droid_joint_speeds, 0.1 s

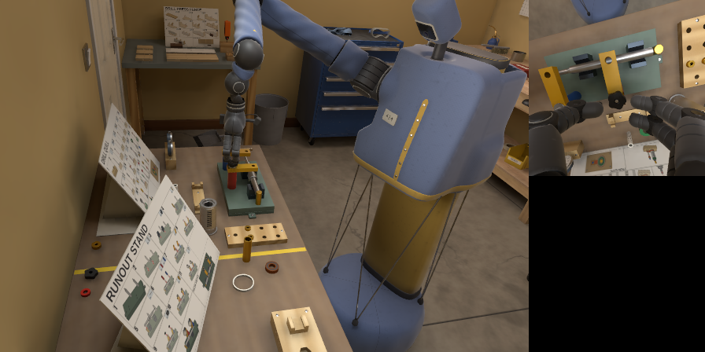R joints 127 45 -123 118 -74 20 107, 675 -279 162, 0 -1 -100, 63 78 -1, 39, tips 0 -31 158, 15 29 160, -15 30 160. Torso joints 597. Base. Camera 1328 717 845, -53 -66 -53, -81 58 8

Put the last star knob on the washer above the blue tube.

[-0.02, -0.02, 0.00, -0.04, 0.00, 0.01, -0.02, 0.75, 0.000, 0.000, 0.000, 0.000, 0.000, 0.000, 0.000, 0.000, 0.000, 0.000, 0.069, 0.023, 0.00]
